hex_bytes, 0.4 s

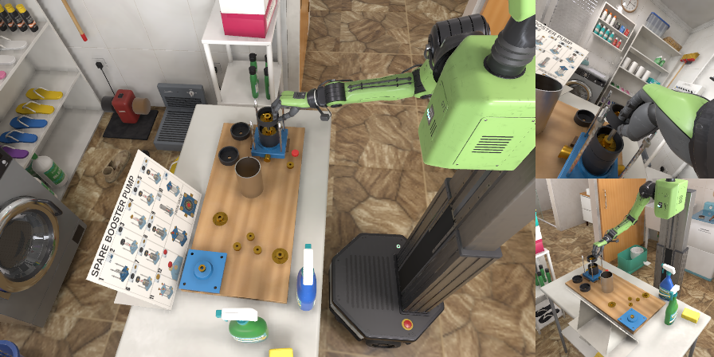R -27 981 886, -51 86 3, -84 -50 23, 1, tips 15 39 124, 24 55 125, 6 54 125, -10 43 55. Base. Camera 1169, -6 84 54, 100 7 0

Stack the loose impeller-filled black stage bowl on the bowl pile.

7F977C9068237FC81CFFF7FD7F4803800800800800800800800800800800800800
